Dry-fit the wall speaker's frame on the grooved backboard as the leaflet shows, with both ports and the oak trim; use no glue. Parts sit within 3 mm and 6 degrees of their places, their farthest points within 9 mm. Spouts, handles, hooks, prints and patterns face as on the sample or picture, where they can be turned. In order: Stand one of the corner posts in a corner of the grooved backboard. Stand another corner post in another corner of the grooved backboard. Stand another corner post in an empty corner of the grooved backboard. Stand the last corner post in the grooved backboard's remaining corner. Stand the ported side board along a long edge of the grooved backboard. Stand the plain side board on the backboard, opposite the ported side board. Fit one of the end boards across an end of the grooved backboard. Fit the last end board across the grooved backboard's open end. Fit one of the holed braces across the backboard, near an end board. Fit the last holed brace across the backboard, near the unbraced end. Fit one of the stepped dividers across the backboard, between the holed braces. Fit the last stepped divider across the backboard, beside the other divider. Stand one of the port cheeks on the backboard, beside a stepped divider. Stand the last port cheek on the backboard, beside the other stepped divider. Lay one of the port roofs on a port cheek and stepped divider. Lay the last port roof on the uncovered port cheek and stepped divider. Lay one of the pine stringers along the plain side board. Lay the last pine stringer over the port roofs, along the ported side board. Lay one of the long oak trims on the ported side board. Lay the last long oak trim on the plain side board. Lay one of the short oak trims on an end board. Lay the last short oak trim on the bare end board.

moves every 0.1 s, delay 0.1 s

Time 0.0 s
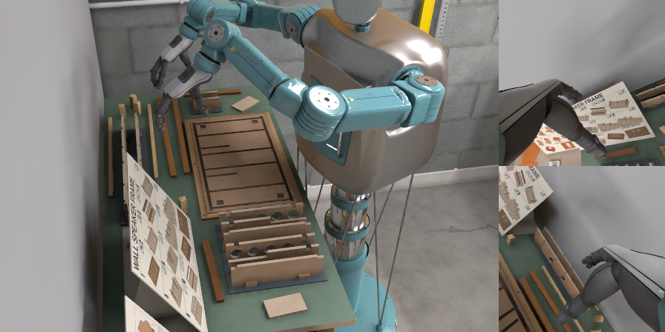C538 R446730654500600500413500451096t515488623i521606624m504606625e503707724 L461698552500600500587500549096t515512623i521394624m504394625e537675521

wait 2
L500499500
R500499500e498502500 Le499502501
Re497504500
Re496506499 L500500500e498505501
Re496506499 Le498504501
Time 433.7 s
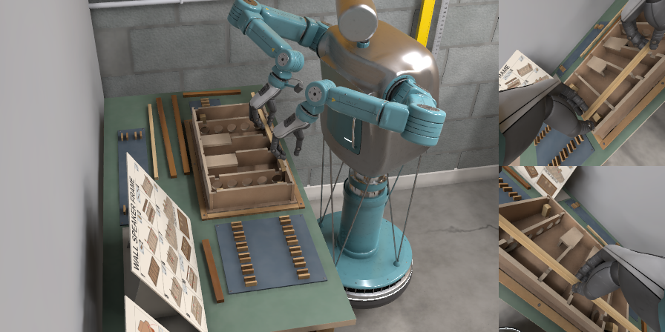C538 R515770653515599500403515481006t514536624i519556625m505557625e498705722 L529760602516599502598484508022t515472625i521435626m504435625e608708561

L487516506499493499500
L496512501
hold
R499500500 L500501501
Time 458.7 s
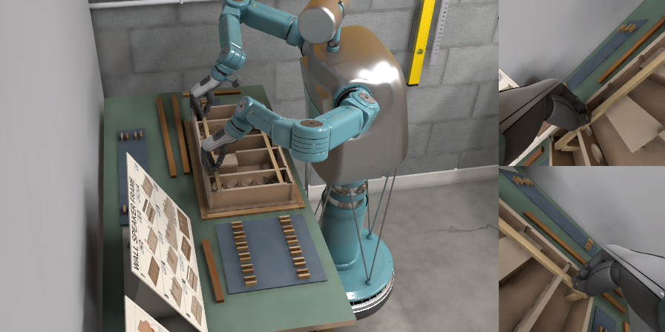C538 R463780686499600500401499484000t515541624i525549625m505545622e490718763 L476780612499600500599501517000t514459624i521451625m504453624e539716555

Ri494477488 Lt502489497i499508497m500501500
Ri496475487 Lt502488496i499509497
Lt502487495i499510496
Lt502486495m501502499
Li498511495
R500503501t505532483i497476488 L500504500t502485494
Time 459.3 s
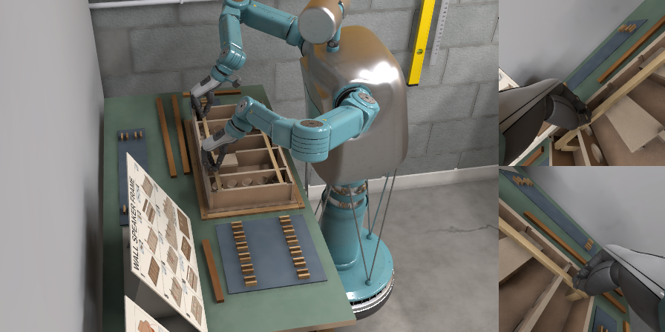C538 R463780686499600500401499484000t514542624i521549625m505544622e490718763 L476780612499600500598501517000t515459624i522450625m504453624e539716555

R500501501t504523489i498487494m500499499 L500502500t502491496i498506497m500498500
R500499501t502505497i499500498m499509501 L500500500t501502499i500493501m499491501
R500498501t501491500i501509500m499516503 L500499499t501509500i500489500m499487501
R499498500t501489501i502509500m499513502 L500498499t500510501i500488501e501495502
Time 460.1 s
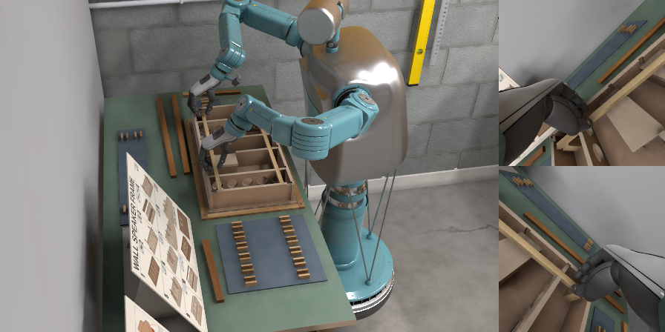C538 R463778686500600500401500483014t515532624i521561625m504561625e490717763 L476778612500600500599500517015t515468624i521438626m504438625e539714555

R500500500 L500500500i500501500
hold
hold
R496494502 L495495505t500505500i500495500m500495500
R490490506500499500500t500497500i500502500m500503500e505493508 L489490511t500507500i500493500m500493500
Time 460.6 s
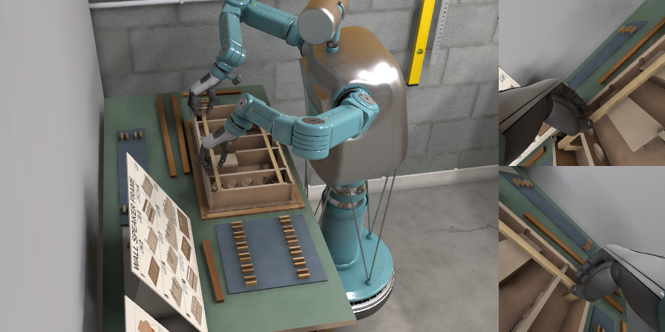C538 R463777686500600500401500483015t515532624i521562625m504561625e490717763 L476777612500600500599500517017t515469624i521437626m504437625e539714555

R478492514t500493500i500507500m500507500 L478491522500499500500
R467497522 L467497532
R459500527500499500500 L460501539500499500500
R457501529 L459501541500499500500e461497544
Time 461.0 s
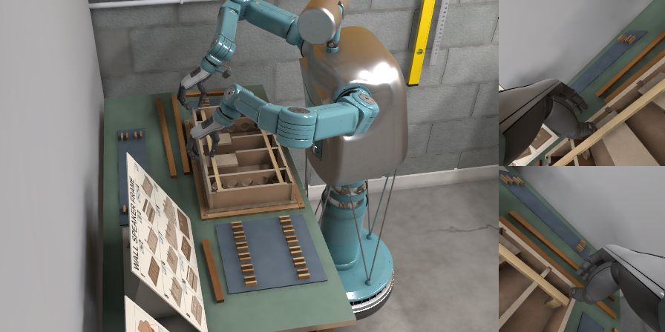C538 R451775694500600500402500482028t515525624i521569625m504568625e493717770 L463775624500600500598500518028t515475624i521432626m504431625e526712567

R457501529500499500500m500501500 L459499541e466499547
R457501528500499500500 L459500540500499501500e469505547
R458507527 L459505539e472511547
R461515526500499501500 L461511538501499501500e475514548
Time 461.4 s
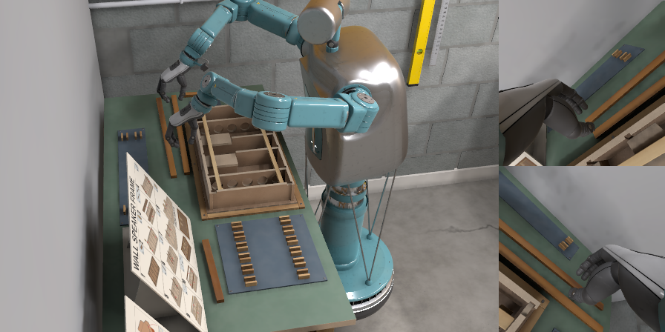C538 R433776706501600500402501480029t515525624i521569626m504569625e495720773 L446775641501600500598500520029t515475624i521432626m504431625e513713587

R471527520 L468525531e480520541
R480535513 L477537522500499501500
R490532505 L487536511
R497524502 L495528504
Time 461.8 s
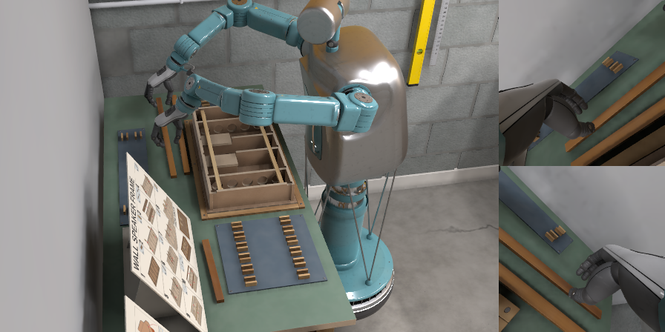C538 R424788712500600500402500479029t515525624i521569626m504569625e493727773 L436788651500600500598500521029t515475624i521432626m504431625e506722601

R500513500 L499516500
hold
hold
hold
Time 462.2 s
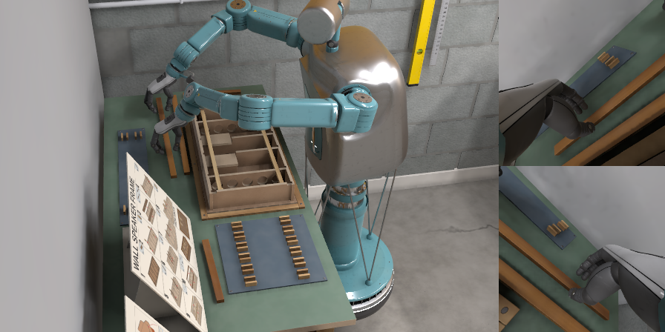C538 R423792712500600500402500480029t515525624i521569626m504569625e493729773 L436792651500600500598500521029t515475624i521432626m504431625e506725601

hold
R500506501500499500500 L500505500
R500511501 L500511500
R500515501 L500515500500500499500
R500513499e498502497 L500514500
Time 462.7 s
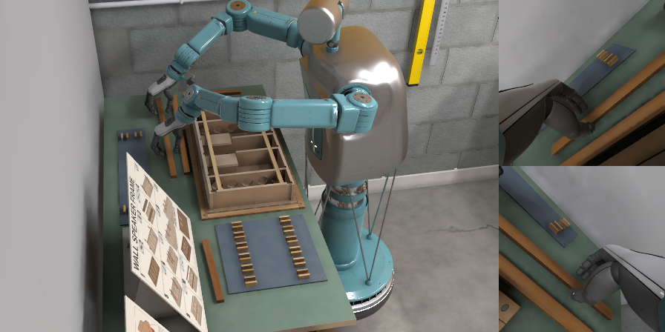C538 R423795712500600500402500479029t515525624i521569626m504569625e493730773 L436795651500600500598500521029t515475624i521432626m504431625e505727601

R501509499 L500509500
L500503500
R500502500 Li500499500
Rt500502500i500497500m500497500 Lt501496500i500503500m500502500
Rt500508500i500495500m500495500 Lt501494500i500505500m500508500
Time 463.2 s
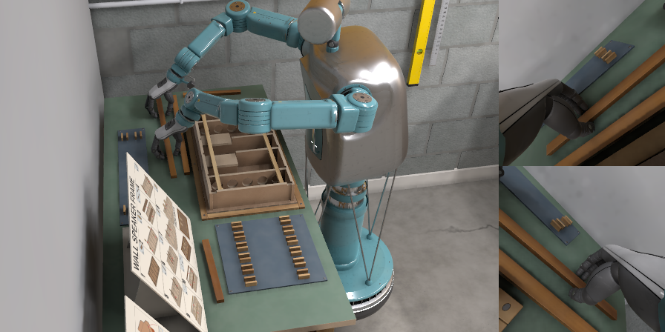C538 R424797712500600500402500479029t515525624i521569625m504569625e493730772 L436797651500600500598500521028t515475624i521432625m504431625e505728601

Rt500505500i500495500m500495500 Li500506500m500510500
Rt500505500i500494500m500495500 Lt500495500i500507500m500505500
Rt500505500i500494500m500495500 Lt500498500i500506500m501500500
Rm500495500 Lt501488496i500508497m500503498
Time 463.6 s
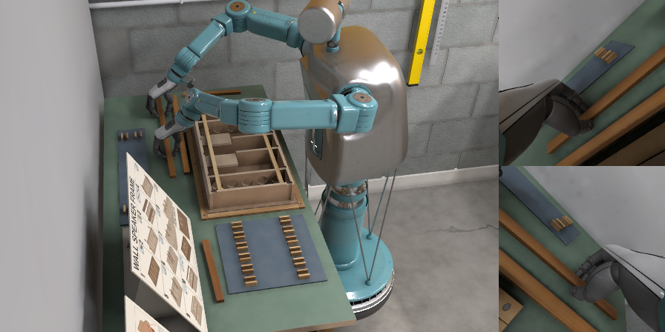C538 R424797712500600500402500479019t515529625i521564626m504563626e493730772 L436797651500600500598500521018t515470625i521436626m504439626e505728601

Rt501506499i500496499m500498499 Lt502475491i499515494m500509496
Rt502519494i500489496m500495497 Lt503470487i499518492m500512495
Rt503528489i499483493m500492496 Lt504470487i499519492
Rt503524491i499486494m500493497 Lt504470486m501512495
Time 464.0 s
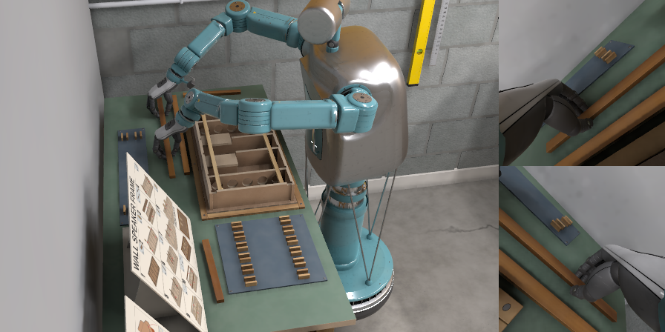C538 R424797712500600500402500479014t515531625i521560625m504560625e493730772 L436797651500600500598500521013t515467624i521439625m504439625e505728601

Ri499485494m500492497 Lt504471487
Rt502522492i499486495 Lt503472488i498517493
Rt502521492 Lt503474488m500511495
Rt502521493m501493497 Lt503475490i498515494
R500498500t502520493i500487495 L501497499t503477491i499514495m500510496
R502489498t502519494i500487496 L501489497e502490497
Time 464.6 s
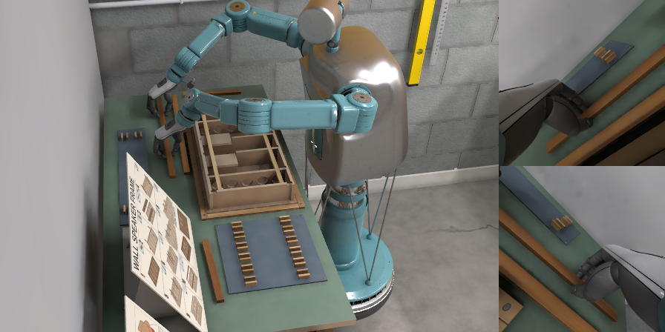C538 R424797712500600500402500479013t515532624i521560625m504560625e493730772 L436797651500600500598500521013t515467624i521439625m504439625e505728601

R508481490500500499500i500488496 L506481489500500499500e505483487
R518477477500500497500 L517477477500500497500t503478492
R527478466500501496500t502518494m500494498 L525477466501500496500m501509496
R530477461501501496500 L529477461501501496500i499513495
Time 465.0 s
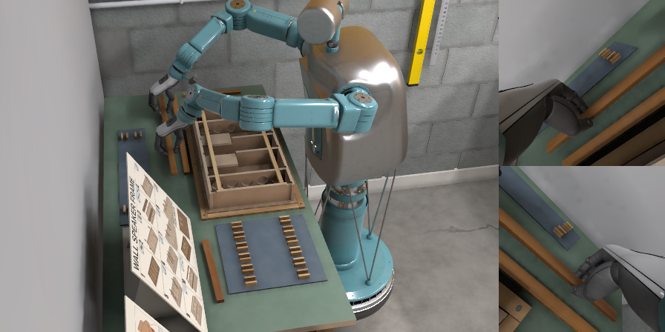C538 R429790706502600500402502479014t515532624i522560626m504560625e492726770 L441790645503600500598497521013t515467624i521439625m504439625e509721591

R532478461501500496500t501517495i499489496e493483480 L530477461501501495500e524481457
R531479461500500495500e493482477 L530477461500500495500e526481461
R531479461500501495500t501516495e493483475 L530477460500500495500t503476491i500514495m500510496e529485462
R531479461500501495500m500495498e493484472 L531478460500501495500e532490463
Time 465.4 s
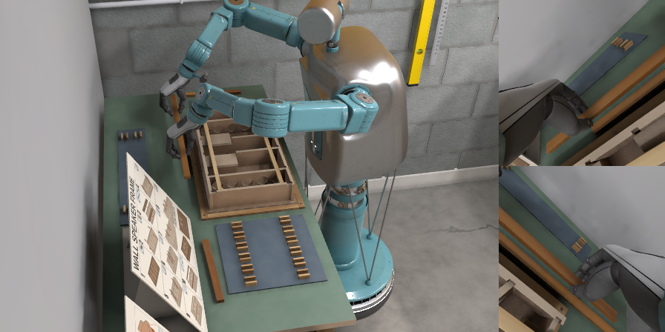C538 R442781690508600500402508480014t515531625i522560626m504560625e489719761 L453780628508600501598492520013t515467624i520439625m504439625e520714574

R531479461501500495500t501516495i499490497e496490484 L530478461500501495500e533491465
R530480463501500495500e495485470 L529479462500501495500e533492468
R524489470t501515495 L523488469500500495500
R515502481500501498500 L514502481
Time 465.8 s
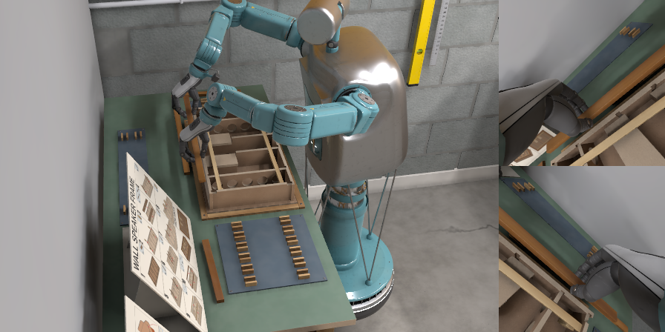C538 R455772674515599501403515481014t515531625i522560626m504560625e487713749 L465772613514599501597486518013t515467624i521439625m504439625e533711561

R507511493500500498500 L506511492
R501508499
Rt501516495i499490496 Lt503477491
hold
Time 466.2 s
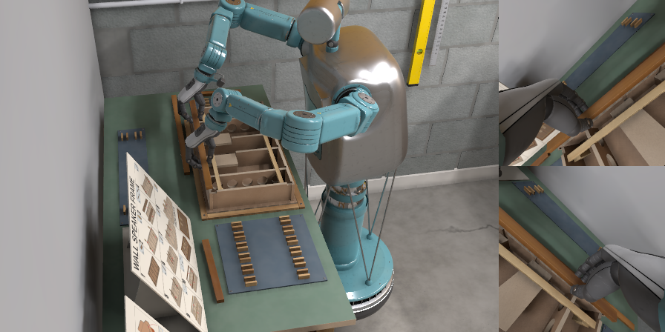C538 R457775671516599502403516481014t515531624i522560626m504560625e486715747 L468774609516599501597484518013t515467624i521439625m504439625e534713559

Ri499489496
Rt501517495m501494498
Rt501519494i499488496
Rm500494497
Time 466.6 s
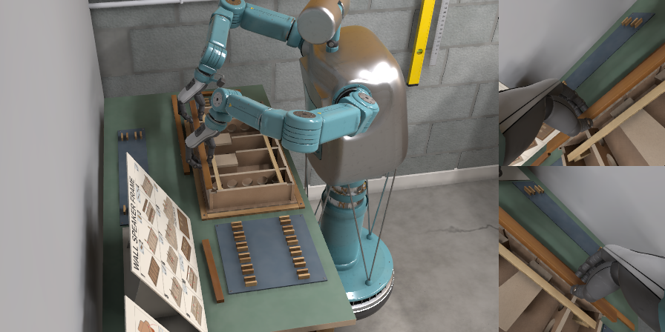C538 R457775671516599502403516481014t515532624i521560626m504560625e486715747 L468774609516599501597484519013t515467624i521439625m504439625e534712559

Rt501518494
L500501500
R499503500 L500503500
R499506500500499500500 L501506500500499500500
R499508500 L500507500
R500507501 L500507500
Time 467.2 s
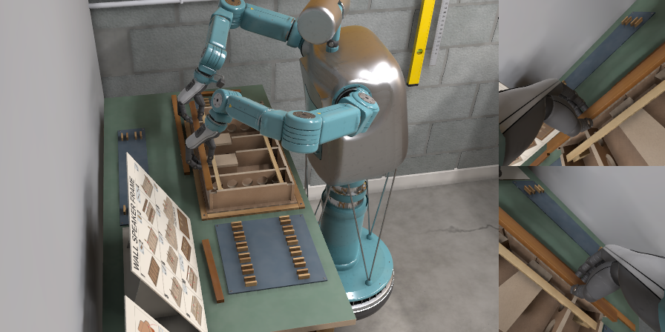C538 R457776671516599502403516480014t515532624i521560626m504560625e486716747 L468776610516599501597484519013t515467624i521439625m504439625e533713559

R502504501 L502504500
R504502500500500502500 L504502500500500501500
R505501497499500508500 L505501496498500507500
R505502495498500513500 L505503494498500513500
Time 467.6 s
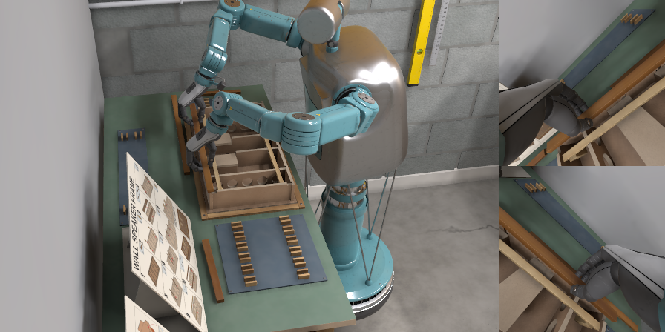C538 R458778671514599501403514480014t515532624i521560626m504560625e486716747 L469777610515599501597485519013t515467624i521439625m504439625e535714558

R504502495498500513500 L504504494498500514500
R503503496498500510500 L502505495499499511500e508504493
R501504498499500505500e500499498 L500505497
R500504499500500502500t502519494 L500505499500500502500
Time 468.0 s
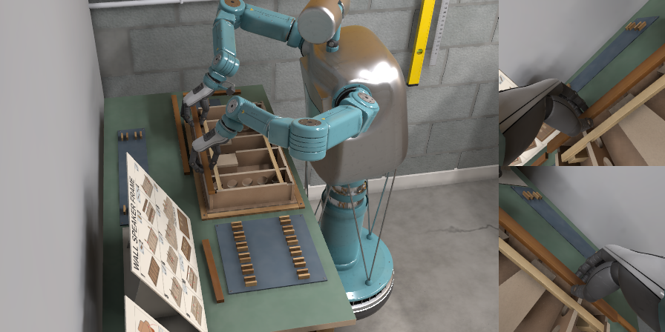C538 R459778670497600499402497480014t514532624i521560626m504560625e486716747 L470779608498600499598503519013t516467624i521439625m504439625e538716555

R500504500501500500500 L500504499500500500500
R500504501 L500504500
Ri499487495
hold
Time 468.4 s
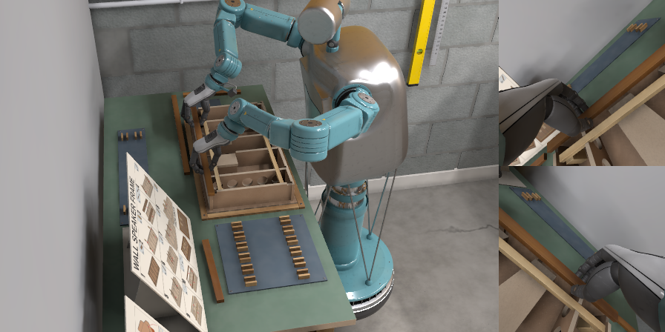C538 R459779670497600499402496480014t514532624i521560626m504560625e486716747 L470779609497600499598503519013t516467624i521439625m504439625e538716555

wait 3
R499504501 L499503500
R498505501 L498504501
L498505501
R499506501t502520493m501494498
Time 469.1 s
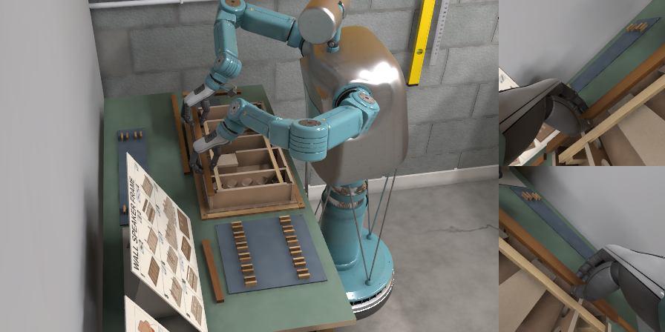C538 R458779670497600499402496480013t514531624i520560625m504560625e486716747 L470779609497600499598503519013t515468624i521440625m504439625e537716555

R499506501 L499505500
Rt502521493
Ri500487495
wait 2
R499502500 L499502500
R500500500500500500500t501516495i500490496m500495498 L500501500500500500500t502482494i499509497m500507497
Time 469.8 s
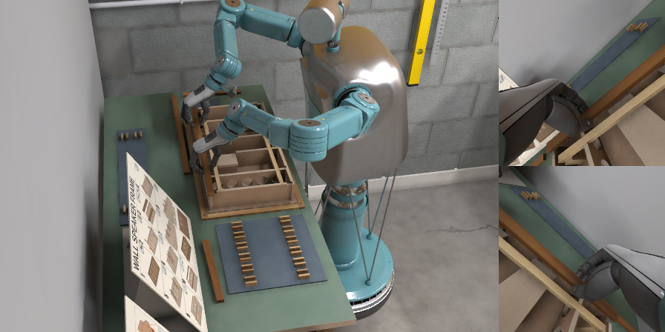C538 R458779670497600499402497480013t515532624i521560625m505560625e486716747 L469779609497600499598503519013t515468624i521440625m504439625e537716555

R500500500t500505499i500497499m500498500 L500501500t501494498i500503499m500503499
Rt500499500i500501500m500501500 Lt500501500i500499500m500499500
Rt500499500m500501500 Lt500501500i500499500m500499500
Rt500498500i500501500m500502500 L500501500t500501500i500498500m500498500
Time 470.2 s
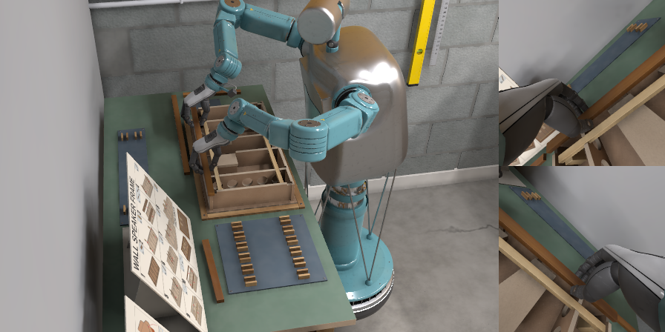C538 R458779670496600499402496481017t515530625i521562625m504562625e486716747 L469779609497600499598504519017t515470624i521438625m504438625e537716555

Rt500498500i500502500m500502500 Lt500502500i500498500m500498500
Rt500496500i500504500m500504500 Lt500503500i500497500m500497500
Rt500497500i500504500
Rt500499500m500503500 Li500498500m500498500
hold
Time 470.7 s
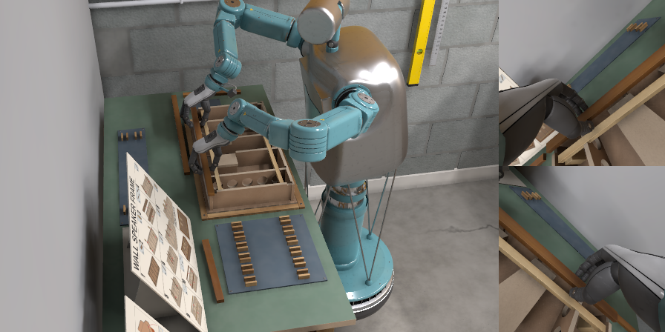C538 R458779670497600499402496480025t514526625i521566625m504566625e486716747 L469780609497600499598503519023t515472624i521434625m504434625e537716555

hold
hold
Rt501500500
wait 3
R500491500 L500491500
R499482503t500499500i500501500m500501500 L499481502t500502500i500499500m500499500
R492481516500500498500 L492474512501500498500i500498500
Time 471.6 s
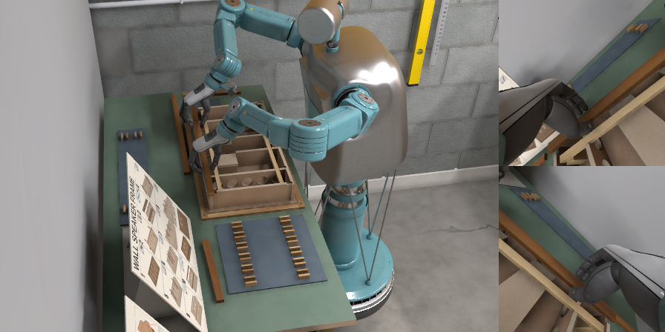C538 R458776670497600499402496480025t515526625i521567625m504567625e486714748 L469776609497600499598503519024t515473624i521434625m504434625e538715555

R484487532500500496500i500501500e509495529 L484474525501500496500
R478495544501501495500e512500539 L476483538501501494500e468483535
R476500549501501495500e513505538 L472493546501501493500e462487544
R475503550501500495500e514507538 L470500548502501492500
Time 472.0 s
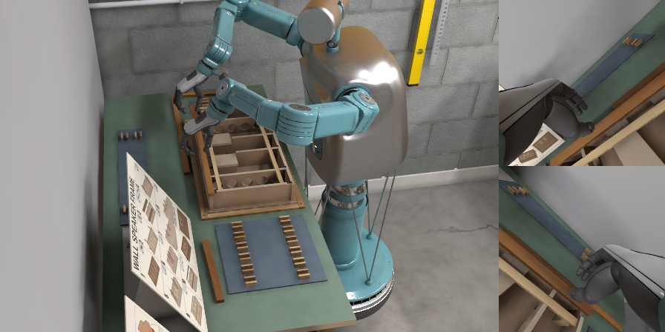C538 R452772684502600500402502481027t515526625i521567625m504568626e489713758 L462769620503600500598497519027t515474624i521432625m504433625e531710563

R475504551501500494500 L470504547502500492500m501499500
R475503551502501494500 L472514544502500493500
R476503550502501494500 L475525540501500494500
R476507549501500495500 L482537529501501496500
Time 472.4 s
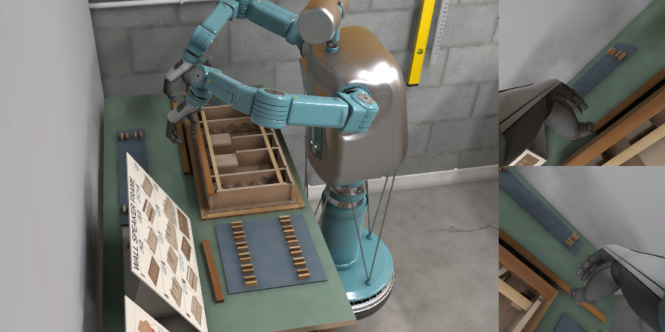C538 R441774707511599502402511482027t515526625i521567625m504568626e496718775 L450774641516599503597484518027t515474624i521432625m504432625e512713588

R477513547501500495500e509509516 L489543517e486523520
R482525538501500496500 L494539507501500500500e492518510
R487534527501500497500 L498528502
R493535515 L500516500
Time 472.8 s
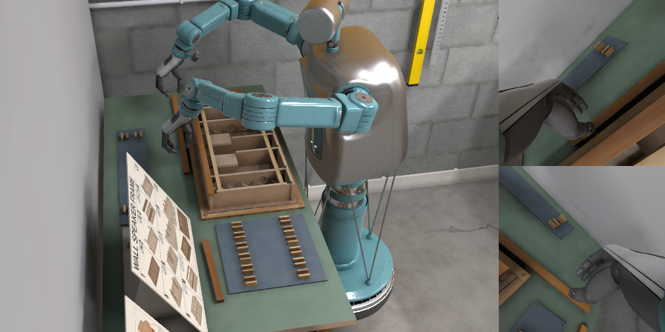C538 R434781722517599502403517482027t515526625i521567625m504568626e499721779 L447788646518598503597482517027t515474624i521432625m505432625e509719593

R497526505
R500514500
hold
hold
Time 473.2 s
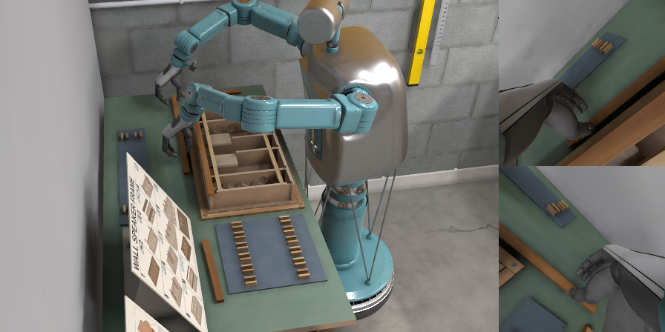C538 R433790725518598503403518482027t515526625i521567625m504568626e498727780 L447790646517598504597482517027t515474624i521432625m505432625e508722593

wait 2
R503502500 L503503500
R506505501 L506506501
R507510501 L506509501
R504512501 L504511501
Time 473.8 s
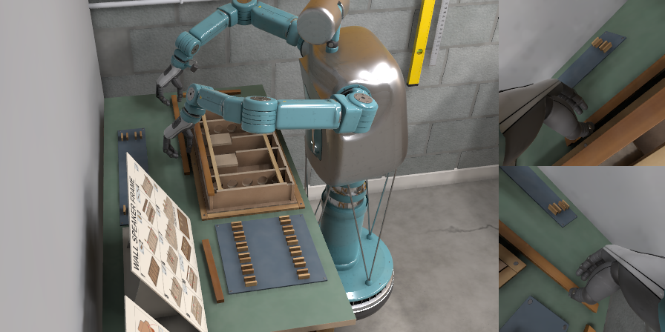C538 R434792725518598503403518482027t515526625i521567625m504568626e499727781 L448792646517598504597482517027t515474624i521432625m505432625e508722593

R502512500 L502511500
R500509500 L500509500
R496505500 L496505500
R493502499500501501500e497496495 L493502499
